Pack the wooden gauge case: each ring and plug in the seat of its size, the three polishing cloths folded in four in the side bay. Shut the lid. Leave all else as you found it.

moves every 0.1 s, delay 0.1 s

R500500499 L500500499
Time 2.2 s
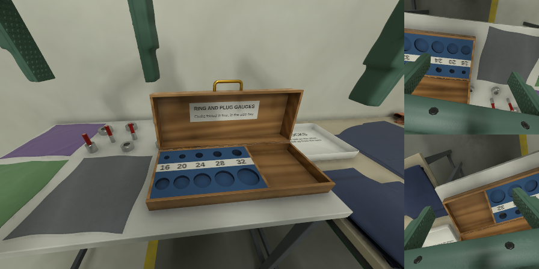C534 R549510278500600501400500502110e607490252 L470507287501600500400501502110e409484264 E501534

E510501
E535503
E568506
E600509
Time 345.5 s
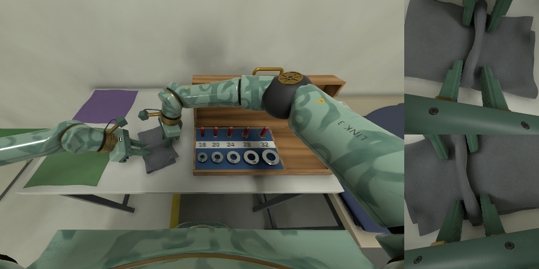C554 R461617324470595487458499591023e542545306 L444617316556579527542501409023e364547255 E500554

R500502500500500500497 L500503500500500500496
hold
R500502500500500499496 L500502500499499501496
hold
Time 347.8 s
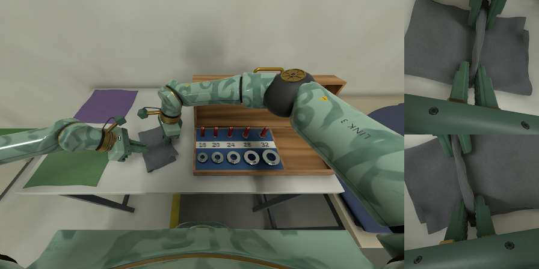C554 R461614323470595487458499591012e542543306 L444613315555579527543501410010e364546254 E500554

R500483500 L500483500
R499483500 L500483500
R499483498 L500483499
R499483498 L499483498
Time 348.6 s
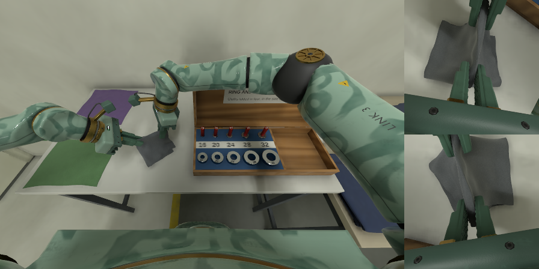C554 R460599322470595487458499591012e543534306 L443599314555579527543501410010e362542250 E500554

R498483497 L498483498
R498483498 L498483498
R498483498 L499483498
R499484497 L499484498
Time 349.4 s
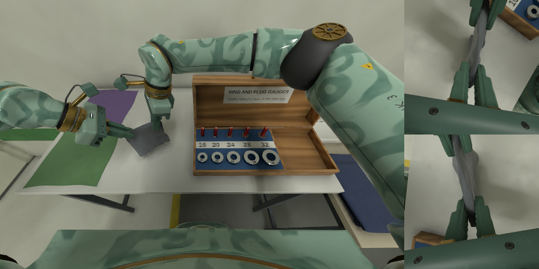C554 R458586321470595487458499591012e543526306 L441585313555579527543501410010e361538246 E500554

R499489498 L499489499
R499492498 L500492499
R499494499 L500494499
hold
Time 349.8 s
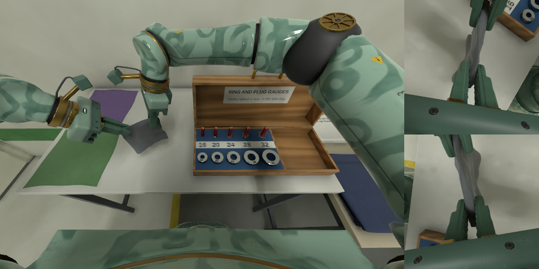C554 R458582320470595487458500591012e543524305 L441581312555579527543501410010e361538245 E500554

hold
hold
hold
L500499499
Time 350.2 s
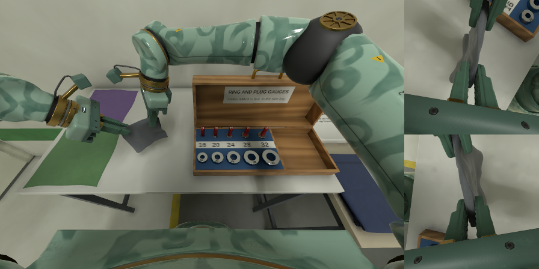C554 R458582320470595487458500591012e543524305 L441581312555579527543501410010e361537245 E500554

hold
hold
R500499499
L500500500
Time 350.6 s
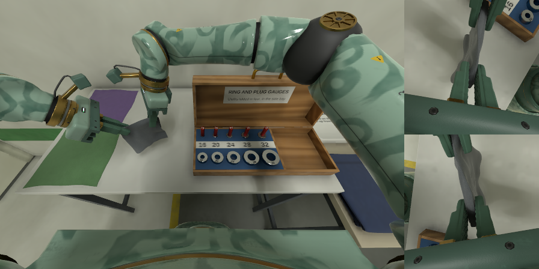C554 R458582320470595487458500591012e543524305 L441581312555579527543501410010e361537245 E500554

hold
hold
hold
hold
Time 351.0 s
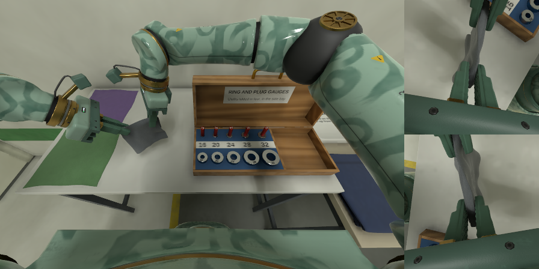C554 R458582320470595487458500591012e543524305 L441581312555579527543501410010e361537245 E500554

hold
hold
hold
hold
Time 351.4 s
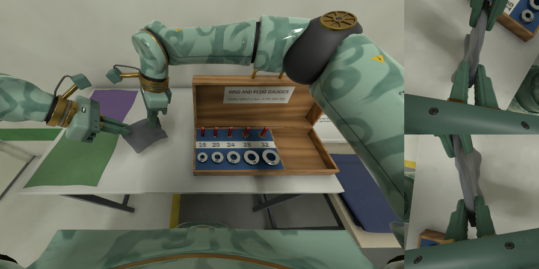C554 R458582320470595487458500591012e543524305 L441581312555579527543501410010e361537245 E500554

hold
R502499500 L501499499
R507498498 L506498498500501500500
R513496496501501500500 L512496497501502500500
R521494494501503500500 L520494496501503500500
R527493493501504500500 L526492495502503501500
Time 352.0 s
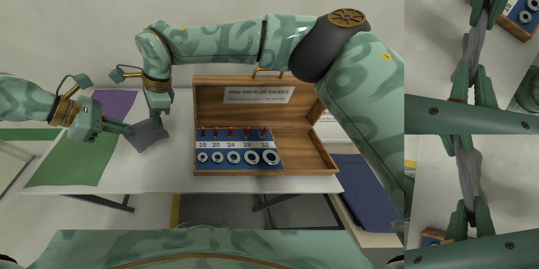C554 R462581319470595488459498591012e549522306 L444580312556579526541501409010e362538248 E500554

R531492492502504500500 L530492495502504501500
R532491491502504500500 L531492494502504500500e508497525
R532491491501504500500 L531492493502504500500
R532492491501504500500 L531491493503504500500
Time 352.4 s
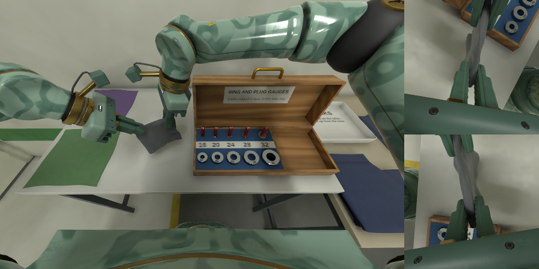C554 R474577316469595493465495594012e564518306 L457577309557578525536504407010e365536259 E500554

R532491491502504500500 L531491494502505500500
R533491491502504500500 L531491494502505500500
R533491491502504501500 L531491494502504501500
R532491492502504501500 L530492494503504501500
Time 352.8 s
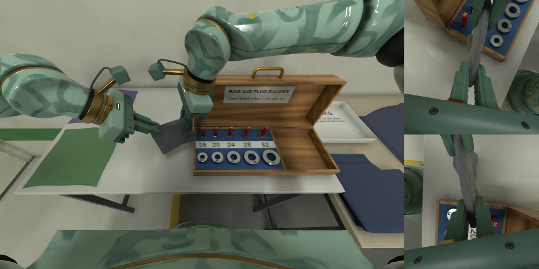C554 R488574312467594498471492595012e579515302 L470573307558578524529508405010e372535271 E500554

R532491491501504500500 L531492494503504500500
R533491491501504500500 L531492493502505500500
R533492492502504500500 L532492494502505500500
R533493494502504500500 L533492495502504501500
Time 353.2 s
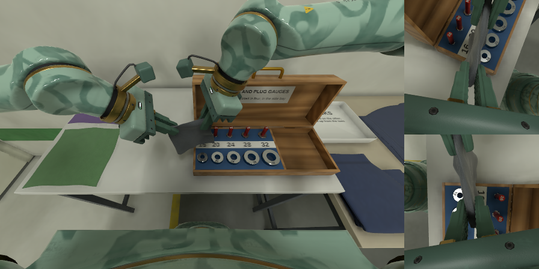C554 R502570308466594503477489597012e594513296 L483570305558578523523511403010e382534284 E500554

R533494495502504500500 L533493496503504501500e532490527
R534495496502504500500 L534494497503504500500e532489524
R534496497502503500500 L534496499503503500500e531492522
R534497499502503500500 L534497501503503500500
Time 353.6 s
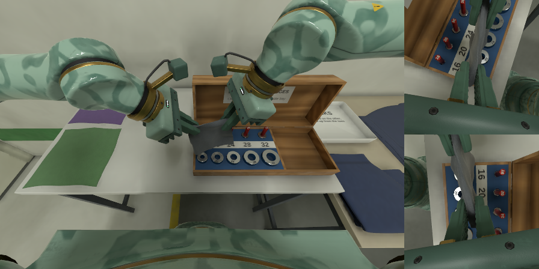C554 R516568307466593508483485597012e608514286 L498568304559578522517515403010e395530295 E500554

R534499502502502500500 L533499502503502500500
R534500503503502500500 L534500504503502500500
R534501504503502499500 L534501505503502500500
R533501504503502499500 L533501505503502500500
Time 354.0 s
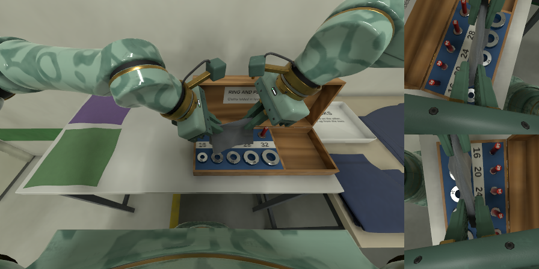C554 R531568308465593513486481597012e619517275 L513568305559577523514519403010e411529303 E500554

R533501505502502500500 L532501505503502500500
R534502505502502500500 L533502506503502500500
R534502505503502500500 L534502506503501499500
R534501505503502500500 L534502506503501499500
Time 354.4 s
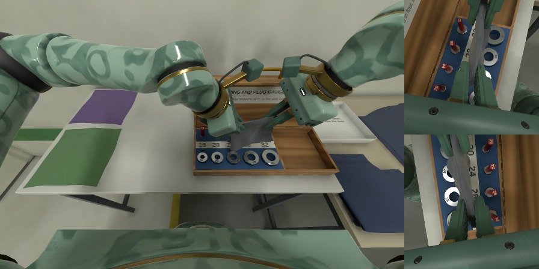C554 R545569310466592517489478597012e628522263 L527569308559577524511522403009e425529306 E500554

R534501505503502500500 L534501506503502500500
R534502505503502499500 L533501506503502500500
R535502505503502499500 L533502506503502500500
R533501505503502500500 L533502506503502500500
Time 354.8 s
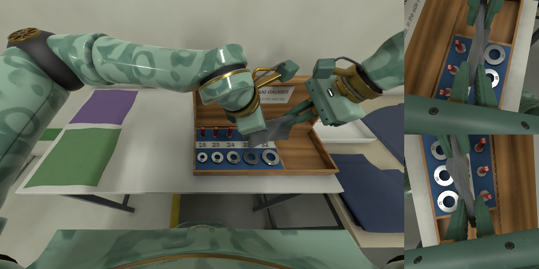C554 R560570312466591522492474596012e633528251 L542569310560576526508526404009e439529308 E500554

R533501505503502500500 L533501506503502500500
R534501506503502500500 L534501506504501499500
R534502505502502500500 L533502506503501499505
R534502505502502499500 L533502507503502500500
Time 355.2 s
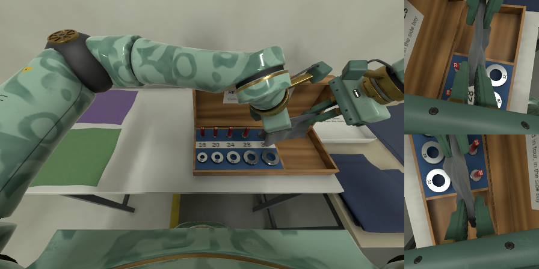C554 R575570315466590527494469595012e636533241 L556570313561575528506530405009e453530306 E500554

R533503507503502499500 L533503509504502500500
R532505510504502500500 L531506511505501500500
R528510514505501500500 L527510515505501499500
R524514518506501500500 L524513519506501499500
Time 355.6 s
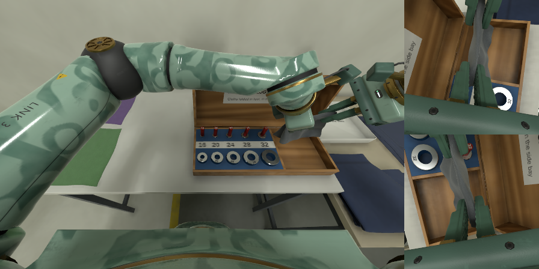C554 R589572318467589532497465594012e636536236 L570573317561574530503535406009e466532303 E500554

R519517522507501500500 L518516523506500500500
R514518522507501500500 L513518523506500500500
R510516520506500500500 L510516521506500499500
R508513516505500499500 L507514518506500499500
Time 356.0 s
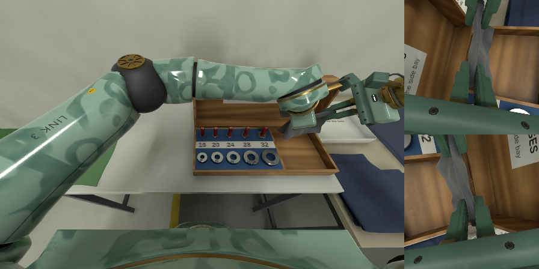C554 R596580327467586540497457590012e636536237 L578580326561571535503543410009e473537299 E500554

R505509512504500499505 L505510513504500500500
R503506508503501500500 L503507510503500500500
R502503504501500500505
R501501501501500500505
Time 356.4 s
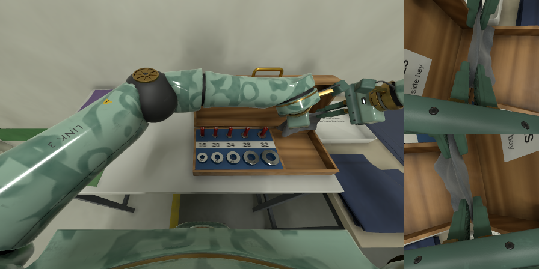C554 R599584332467584544497453588005e636536239 L580584331561569539503548412009e475540298 E500554

R499499500500500500505
R499499499 L499500500
hold
hold
